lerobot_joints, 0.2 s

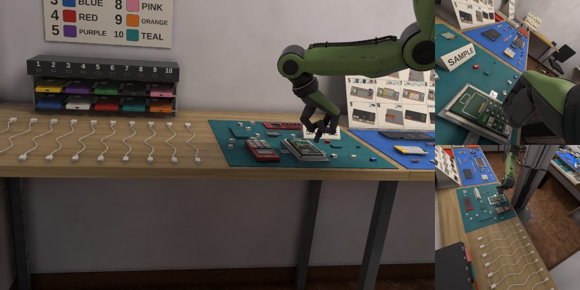R joints -8 16 91 -114 154, 249 -327 52, 4 -1 -100, -91 -41 -3, 0, tips 21 44 80, 17 47 124, 6 43 75, -10 40 66. Torso joints 883. Base. Camera 188 749 355, 28 -91 -31, -94 -32 7
{"j1.pos": -8.1, "j2.pos": 15.8, "j3.pos": 90.6, "j4.pos": -114.0, "j5.pos": 154.2, "grip.pos": 0, "thumb_x.pos": 21.3, "thumb_y.pos": 44.1, "thumb_z.pos": 80.5, "index_x.pos": 17.4, "index_y.pos": 46.7, "index_z.pos": 124.2, "middle_x.pos": 5.8, "middle_y.pos": 43.4, "middle_z.pos": 74.6, "ring_x.pos": -10.3, "ring_y.pos": 39.8, "ring_z.pos": 66.4, "t1.pos": 883.2, "forward.pos": 0.0, "left.pos": 0.0, "turn_left.pos": 0.0}

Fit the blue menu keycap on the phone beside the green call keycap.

{"j1.pos": -8.0, "j2.pos": 15.4, "j3.pos": 88.5, "j4.pos": -111.7, "j5.pos": 154.3, "grip.pos": 0, "thumb_x.pos": 21.6, "thumb_y.pos": 44.8, "thumb_z.pos": 81.0, "index_x.pos": 16.8, "index_y.pos": 47.9, "index_z.pos": 125.0, "middle_x.pos": 5.8, "middle_y.pos": 43.6, "middle_z.pos": 75.1, "ring_x.pos": -10.3, "ring_y.pos": 40.0, "ring_z.pos": 66.6, "t1.pos": 883.2, "forward.pos": 0.0, "left.pos": 0.0, "turn_left.pos": 0.0}
